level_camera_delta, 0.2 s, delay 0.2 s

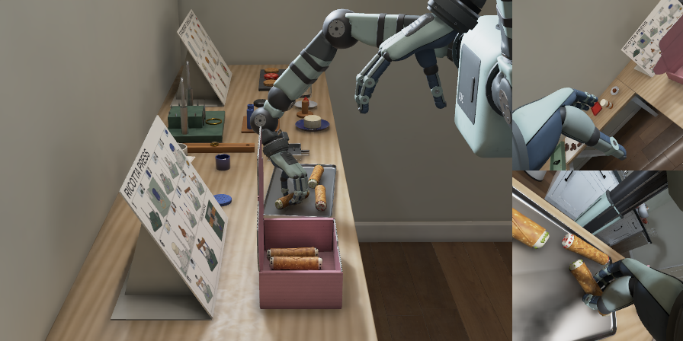R 73 768 1660, -9 99 -9, 76 1 -65, 19, tips 13 24 104, 18 55 105, 3 56 105, -10 54 102. L 182 290 916, 0 100 0, 100 0 -3, 81, tips 13 10 103, 18 -89 104, 3 -89 105, -11 -90 102. Base. Camera 1638, -1 39 92, 100 2 0

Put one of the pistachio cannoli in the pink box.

R503456478500508500484t500509498i500495498m500498499r500498499 L500500500 B500500500
